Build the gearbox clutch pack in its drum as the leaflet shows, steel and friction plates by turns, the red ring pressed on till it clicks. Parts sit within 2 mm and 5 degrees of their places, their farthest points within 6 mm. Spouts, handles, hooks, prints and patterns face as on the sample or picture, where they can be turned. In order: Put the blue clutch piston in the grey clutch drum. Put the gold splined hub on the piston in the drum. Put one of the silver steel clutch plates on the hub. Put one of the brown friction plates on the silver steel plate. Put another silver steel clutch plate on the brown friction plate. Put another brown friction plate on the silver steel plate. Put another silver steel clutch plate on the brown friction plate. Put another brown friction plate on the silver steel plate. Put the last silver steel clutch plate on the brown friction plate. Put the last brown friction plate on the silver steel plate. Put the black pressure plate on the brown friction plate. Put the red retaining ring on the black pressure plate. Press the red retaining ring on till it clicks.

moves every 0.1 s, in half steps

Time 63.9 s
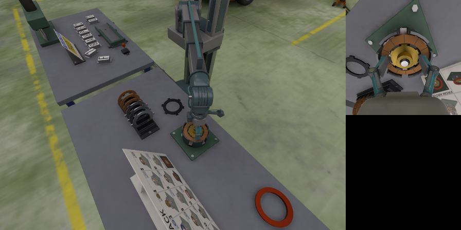C554 R525664348500600500510500400077e525609373

R499508503
hold
hold
hold
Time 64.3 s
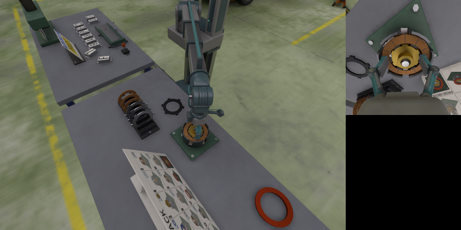C554 R525664348500600500510500400077e525609373

hold
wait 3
R499506498500500500503
R501506497
R500508496
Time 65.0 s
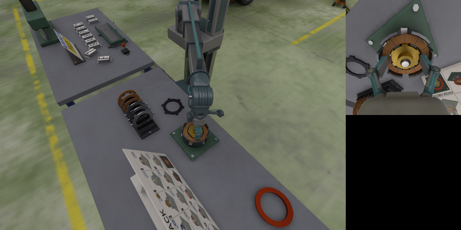C554 R525665348500600500510500400081e525609373

R500504496
R500502496
R500502496
R501504497
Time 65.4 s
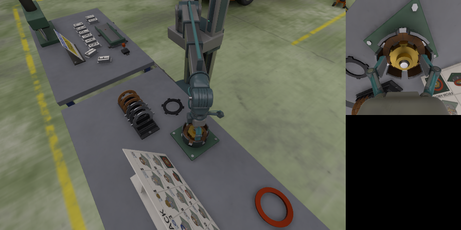C554 R525665348500600500510500400081e525610373

R500504500
R500506500
hold
hold
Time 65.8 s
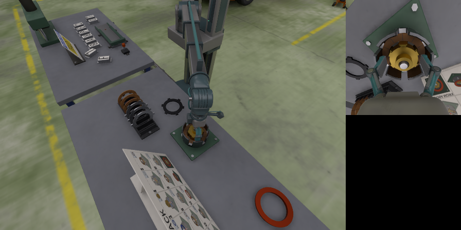C554 R525666348500600500510500400081e525611372

hold
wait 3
R500486500
R498470501500498500500
R492450502501494502500
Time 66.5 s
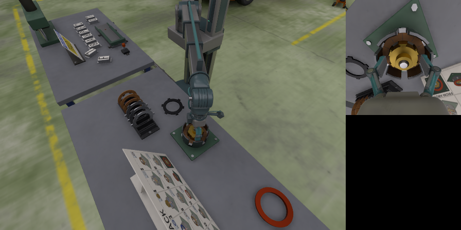C554 R525665347500600500510500400081e525609372

R484440503504488505500
R463448506514474511500
R445464510521460517500
R427480514528448522500
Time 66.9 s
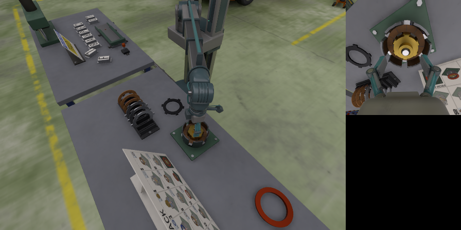C554 R521657348495600505520506402081e524602370

R418486513531442523500
R413488516534438526500
R412488514534438526500
R412488514537438527500
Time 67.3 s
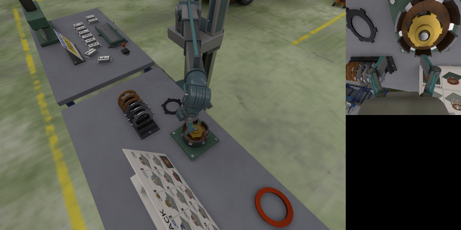C554 R508655351479596517548525416081e520602366

R414488513538438529500
R415488515540440530500
R416488514542442529500
R420486513545444530500
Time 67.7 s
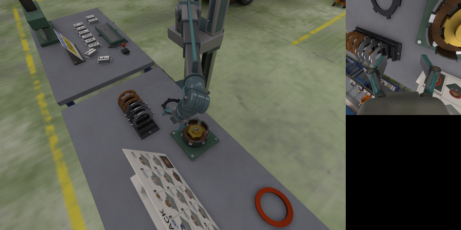C554 R495653353458587526565548442081e519605363

R422484512546446532500
R426484512547448536500
R430486510550452536500
R434486509551454538500
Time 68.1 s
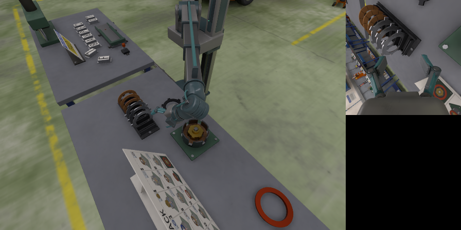C554 R483651355436571530567570475081e520612362

R435484508551454538500
R438484509551456538500
R438488509548458537500
R438498509541464532500
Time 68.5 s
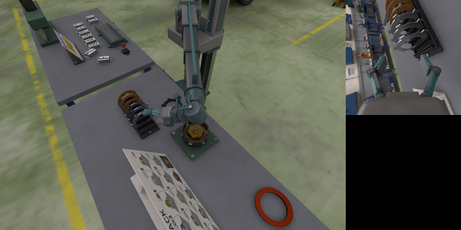C554 R473649356417548529553584511081e521621365

R441512510531472525500
R450520510520482515500
R462522509
R477518506
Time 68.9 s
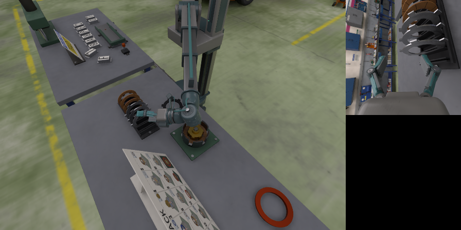C554 R465651357410535524541587528081e517630369

hold
hold
hold
hold
R500500500500500500460
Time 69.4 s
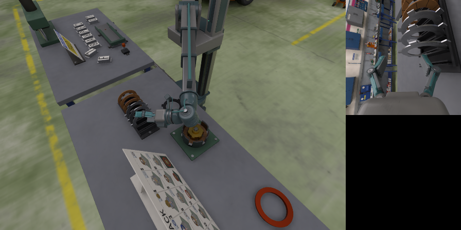C554 R463652358409535524541587529081e516631369

R500500500500500500460
R500500500500500500460
R500500500500500500460
R500500500500500500465
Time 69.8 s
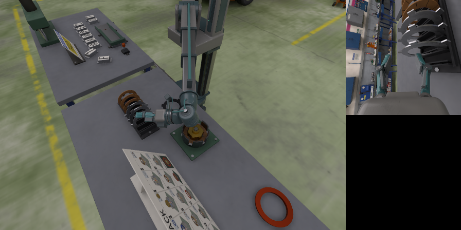C554 R463652358409535524541587529052e516631369

hold
hold
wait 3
R492502502
R484506503
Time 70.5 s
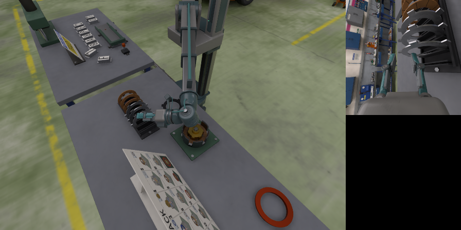C554 R463652358409535524541587529036e516631369

R474510505
R468512508
R470512507501500502500
R474510505
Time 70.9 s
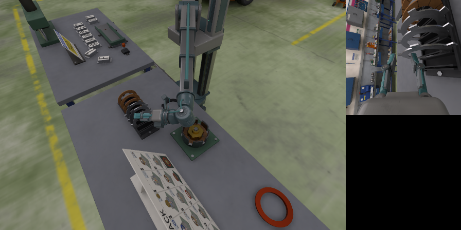C554 R459654359409535524541587529036e512632370

R482508504
R490504502
hold
hold
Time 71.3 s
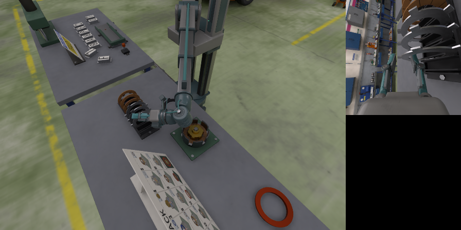C554 R457655359409534524540587529036e510634371

hold
R500500500500500500464
hold
hold
hold
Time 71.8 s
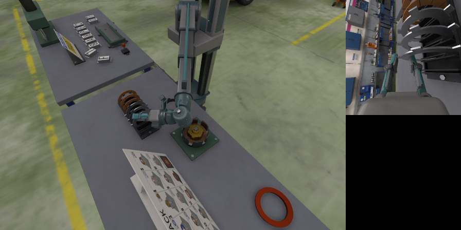C554 R457654359409534524540587529027e510634371

hold
hold
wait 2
R500486500
R500468500
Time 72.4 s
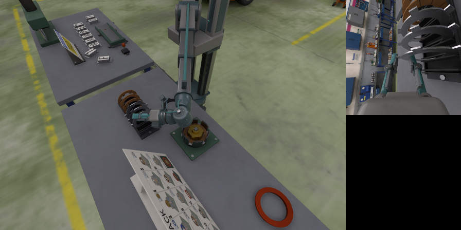C554 R457654359409534524540587529027e510633371

R502438499499500498500
R506418499497500497500
R520422495491496489500
R538440491481494478500
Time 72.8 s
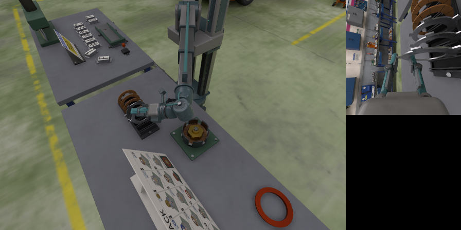C554 R458643359410537522543586528027e511624371

R558462487471488465500
R574480484464484455500
R586490480457482449500
R592496480454482444500
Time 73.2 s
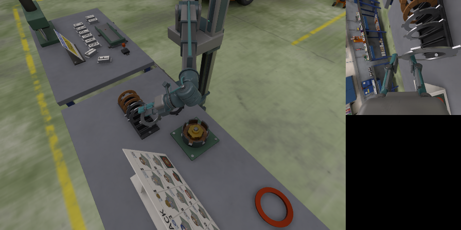C554 R469640356420559506560579516027e515609377

R594502479452482443500
R596506478454480442500
R594512479454480442500
R593516477451480441500
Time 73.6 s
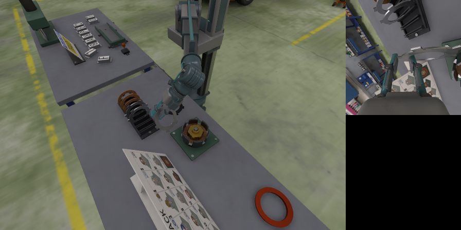C554 R483641353442579482580560506027e518600387

R591522478451480441500
R589528479451480441500
R587532480451480441500
R586534480453480440500
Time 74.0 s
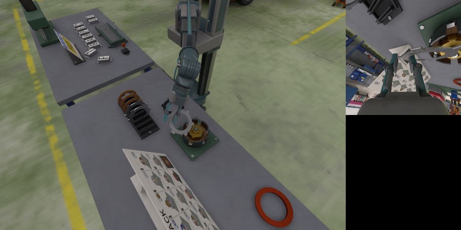C554 R497645350470585456594534502027e516599398

R584534481454480442500
R578534484455482446500
R567540487461484454500
R550546490470488463500
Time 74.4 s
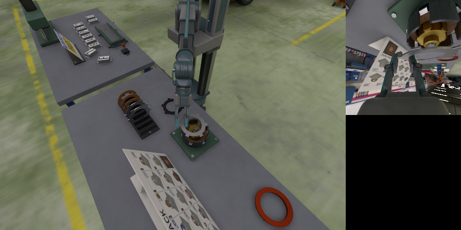C554 R509651347498577436599508507027e512608408

R532550494480492476500
R516544497
R506530499
hold
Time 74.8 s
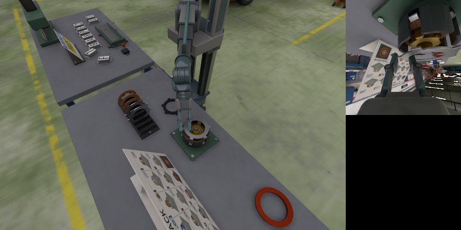C554 R512657347505572431600501509027e511616411

hold
hold
hold
R500510500
R500518500499500498500
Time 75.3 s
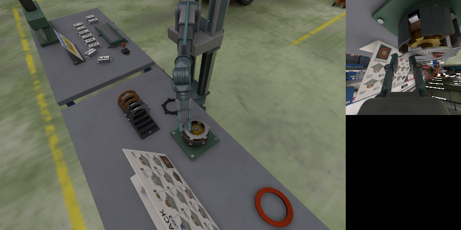C554 R512658346506572431600501509027e511617411

R500524500
R500522500
R498516501
hold
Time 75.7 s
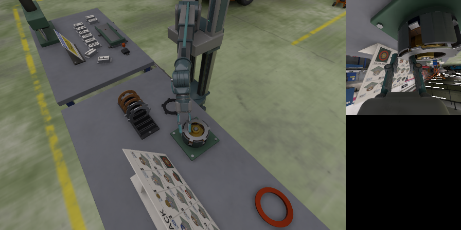C554 R512661346506572431600500509027e511620411

hold
R500500500
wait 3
R500500500500498500510
R500500500500498500506
hold
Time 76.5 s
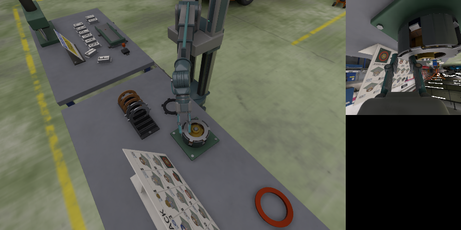C554 R512662346506572431600501510028e511621411

hold
hold
hold
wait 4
R500482500
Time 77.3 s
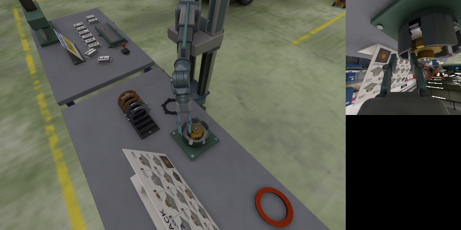C554 R512662346507572431600500510033e510621411

R495464504499500498500
R483444525498500492500
R465432549495498485500
R447426577494498477500
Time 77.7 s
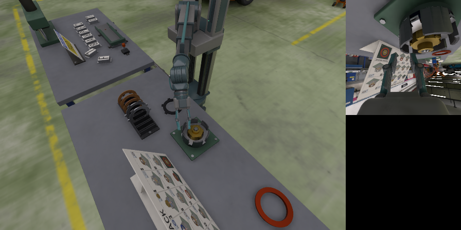C554 R510655349509571430599497510033e508615414

R432426597491496471500
R423428610489496466500
R419430616488494464500
R420430618488494464500
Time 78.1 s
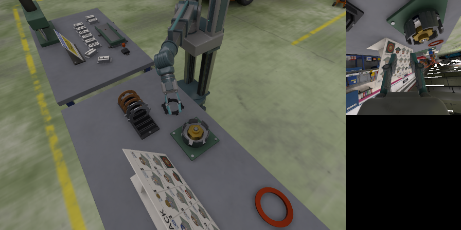C554 R499644365522565427598482512033e492609430

R418432617488494464500
R415438616487494462500
R410444616486494460500
R403454615486494460500
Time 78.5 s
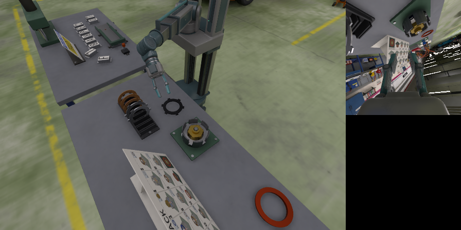C554 R486634383536554424592464517033e475606449

R397468611485494458500
R388486607487494458500
R382504598486494456500
R377526587486494456500
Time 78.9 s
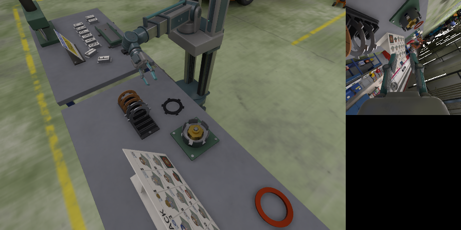C554 R469630399549539422581446523033e456610464

R377548577484494457500
R376568561485494458500
R378582552486494460500
R381590544489496461500
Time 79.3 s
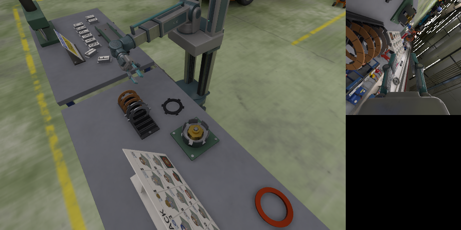C554 R451639410558521421566431530033e435626473

R388590538490496465500
R407586527490496469500
R430578515493496475500
R462562498494498483500
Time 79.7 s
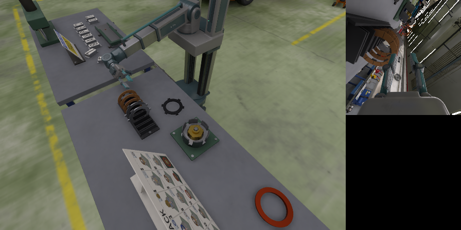C554 R435652415562506422552422536033e419645475

R490544487
R502524486
hold
hold
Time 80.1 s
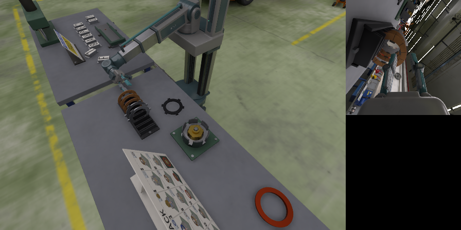C554 R434658413563502422548421537033e417651474

R502502499
hold
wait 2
R504498494503498501500
R509498487503498503500
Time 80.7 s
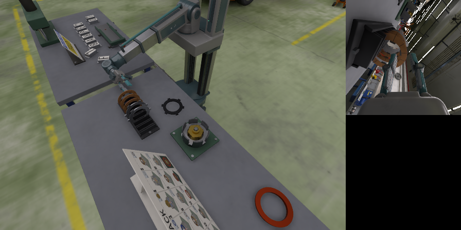C554 R434658413563503422549421537033e417651473

R517498479506498504500
R522500472
R521500473503498503500
R518502476
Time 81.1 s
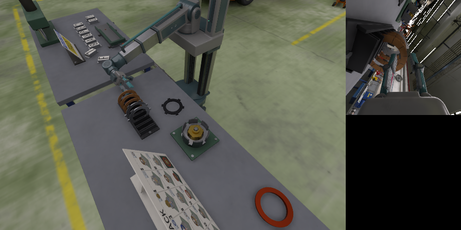C554 R437658409564506423550421535033e419650470

hold
R507500492
hold
R502500499
hold
